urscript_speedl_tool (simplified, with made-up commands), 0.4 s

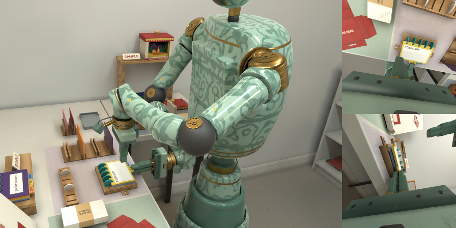R -79 717 982, -91 3 -40, -2 -100 -1, 4. L -108 608 885, 1 100 0, -40 0 92, 0. Base. Camera 1546, 3 44 90, 100 -8 0

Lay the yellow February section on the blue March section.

right: speedl(in_tool([0.000, -0.001, 0.000, 0.00, 0.00, 0.02]), a=5)
right: rq_move(214)
left: speedl(in_tool([0.000, 0.000, 0.000, 0.00, 0.00, 0.00]), a=5)
left: rq_move(254)
set_base([0.000, 0.000, 0.000])
